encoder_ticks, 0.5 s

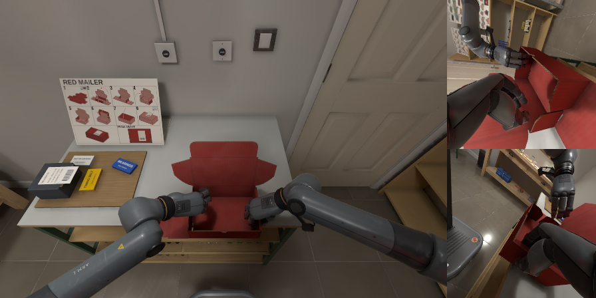R joints 12 58 -50 122 70 -51 -44, 367 -118 846, -1 -1 -100, 0 100 -1, 5, tips 15 36 123, 24 57 124, 6 58 123, -14 59 120. L joints -11 48 -42 129 26 -30 -53, 422 87 904, 66 -7 -75, 3 100 -7, 15, tips 17 -30 123, 25 -61 124, 6 -62 124, -14 -61 120. Torso joints 765. Base. Head 0 50. Camera 127 0 1516, 64 0 -76, 0 -100 0
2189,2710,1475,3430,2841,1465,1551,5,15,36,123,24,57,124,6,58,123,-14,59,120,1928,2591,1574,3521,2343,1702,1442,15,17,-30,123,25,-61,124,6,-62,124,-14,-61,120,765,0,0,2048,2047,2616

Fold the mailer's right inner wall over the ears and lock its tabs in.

2189,2710,1474,3430,2840,1464,1552,0,17,50,118,24,52,121,6,54,122,-14,58,120,2022,2559,1569,3501,2538,1632,1557,15,17,-31,124,25,-63,125,6,-62,124,-14,-63,120,765,0,0,2048,2046,2615
